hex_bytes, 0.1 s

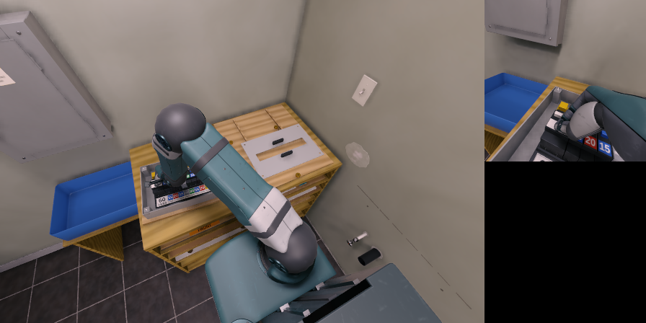R -388 767 439, -48 86 -16, -33 0 94, 0, tips 18 41 124, 17 49 125, 6 44 68. Base. Head -24 54. Camera 870, 0 81 59, 100 0 0

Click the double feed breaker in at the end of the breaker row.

80B8017EF800800800FFF8008008008008008008008017EA800800800800800
